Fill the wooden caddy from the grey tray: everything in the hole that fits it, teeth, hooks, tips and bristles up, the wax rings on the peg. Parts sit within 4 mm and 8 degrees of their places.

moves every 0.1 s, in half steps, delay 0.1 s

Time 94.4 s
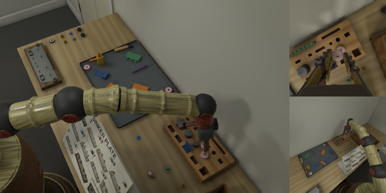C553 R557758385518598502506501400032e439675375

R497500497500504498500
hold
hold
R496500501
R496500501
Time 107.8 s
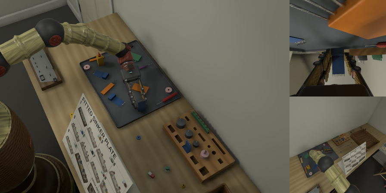C553 R489781451532540414594499535037e402683463

R500510498500500500516
R498504499
hold
hold
hold
hold
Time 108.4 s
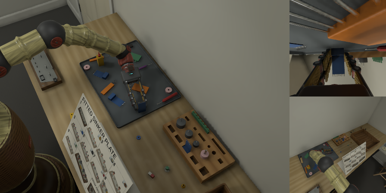C553 R489783451532540414594499535037e402685463

hold
hold
hold
hold
R499494496502500501500
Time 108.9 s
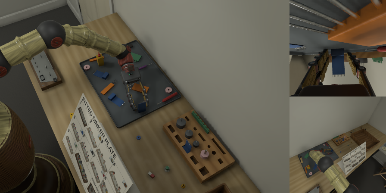C553 R489784451532540414594499535053e402685464

R500486492511500504500
R503474487520500508500
R505458478533498511500
R504452474542498515500
R505454476540500513500
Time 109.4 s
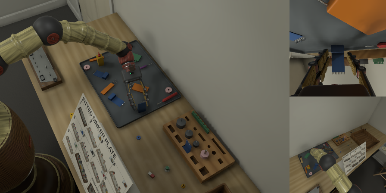C553 R490780449531552420593499536053e402674458

R504466483529500512473
R503484493516500507500
hold
R498498499
hold
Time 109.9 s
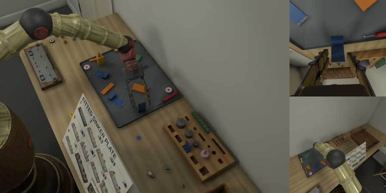C553 R491773445526570434593499536052e400660449

hold
hold
hold
hold
hold
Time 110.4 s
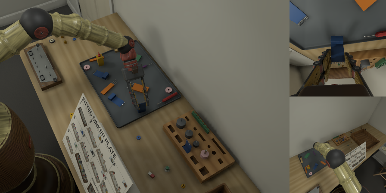C553 R491773445526570434593499536037e400660449

R500486498504506499500
R499478496512516497500
R502468491524534490500
R503466487538554485500
R510468481545570481500
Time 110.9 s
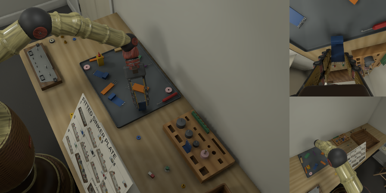C553 R491770445519577439598491519037e400658447

R513474476549580480500
R516478472547584481500
R518476471545586481500
R518478471543588484500
R520482471540590487500
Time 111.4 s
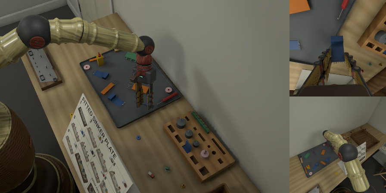C553 R495764439499595468582482446037e404653432

R521482468539592489500
R521484468537592491500
R524484470537594491500
R524484470536594494500
R524484470534594496500
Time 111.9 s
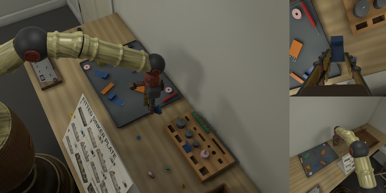C553 R501761432496600504514504401037e407651416

R526486469535592500500
R526490469533594502500
R528490471534594504500
R527488473534594504500
R527490473536592506500
